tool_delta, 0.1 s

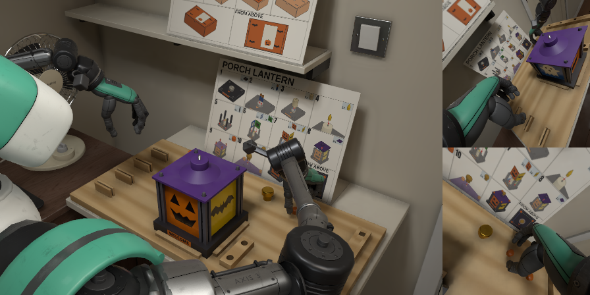R 180 672 853, -1 100 0, 60 0 80, 41, tips 15 18 125, 24 74 126, 6 75 126, -10 40 66, -22 39 59. L -231 511 930, -1 100 0, -94 0 -35, 41, tips 15 -19 124, 21 -75 126, 4 -75 125, -13 -75 122, -27 -77 109. Base. Camera 1556, 0 52 86, 100 0 0

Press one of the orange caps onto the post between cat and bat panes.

R499500506500500500479t500511500i500487500m500488500r500500500l501500499 L500500500t500500501i500500500m500501500l500500500 B500500500
